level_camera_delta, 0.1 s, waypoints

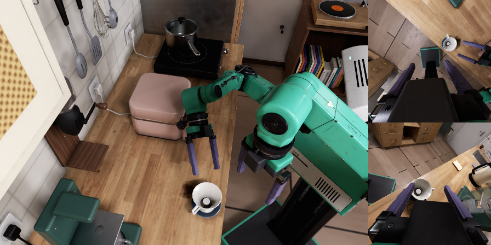R 71 764 464, 17 59 -79, -78 -40 -48, 80. L 155 547 296, 0 100 0, -55 0 84, 80. Camera 949, 0 76 65, 100 0 0

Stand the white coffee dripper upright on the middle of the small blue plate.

R498491500499499499500 L501499500500500500500
